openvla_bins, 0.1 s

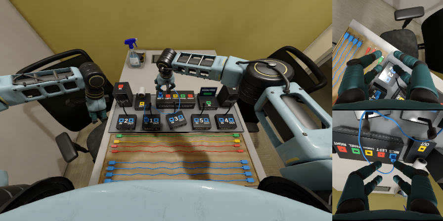R -8 -133 659, -6 26 97, -98 15 -10, 24, tips 19 -20 131, 19 20 131, -19 21 131, -19 -20 131. L -318 31 539, -33 67 66, -56 -71 44, 23, tips 19 20 131, 19 -20 131, -19 -20 131, -19 20 131. Base. Head 0 57. Camera 686, 0 -54 -84

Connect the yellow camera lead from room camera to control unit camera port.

144 135 121 116 125 116 52 128 128 128 128 128 128 128 128 128 128 128 128 133 134 128 124 125 137 53 128 128 128 128 128 128 128 128 128 128 128 128 128 128 128 128 128
